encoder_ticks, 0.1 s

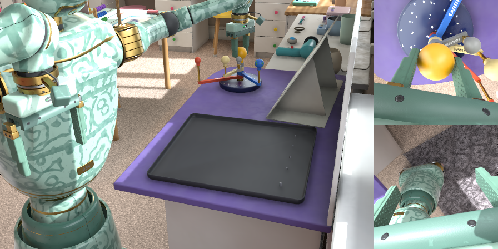R joints 141 59 -97 114 -108 128 -168, 450 -237 295, 0 0 -100, 0 -100 0, 110. L joints 120 111 -84 69 126 -132 -8, 223 789 135, 2 -1 -100, -21 -98 0, 48. Torso joints 208. Base. Camera 1030 -596 671, -55 70 -47, 80 60 -5
3655,2715,941,3346,820,3506,136,110,3409,3314,1095,2830,3481,542,1952,48,208,0,0,2048

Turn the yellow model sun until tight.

3653,2717,940,3347,819,3503,136,110,3450,3315,1078,2836,3479,513,1660,43,209,0,0,2048
